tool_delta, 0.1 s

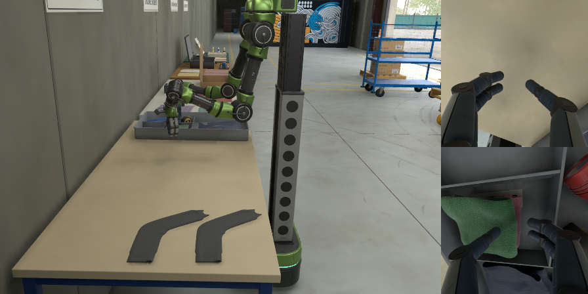R -262 669 2428, 0 99 -17, 1 17 99, 44, tips 0 -32 146, 12 30 147, -12 30 146. L -236 583 1913, 1 100 -3, -42 3 91, 36, tips 0 27 146, 12 -26 146, -12 -27 146. Base. Camera 1556, 1 32 95, 100 -2 0

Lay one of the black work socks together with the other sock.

R500486457495500504499t500500500i500500500m500500500 L500500500500500500499t500500500i500500500m500500500 B500500500
